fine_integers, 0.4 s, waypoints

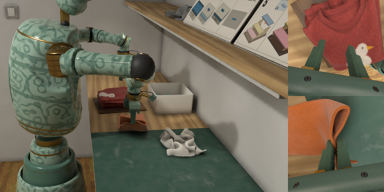R 386 -113 79, 2 14 -99, -9 -99 -14, 7. L 394 295 162, 0 0 -100, -50 -87 -1, 40. Base. Camera 137 -1417 693, 21 92 -35, 98 -20 5
38627,-11268,7872,-29977,1367,-141,683,39406,29545,16168,-30289,8131,-54,4034,0,0,0

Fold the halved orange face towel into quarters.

39442,-5826,11181,-30886,1288,-118,651,39412,29569,16149,-30296,8132,-56,4034,21,6,-1
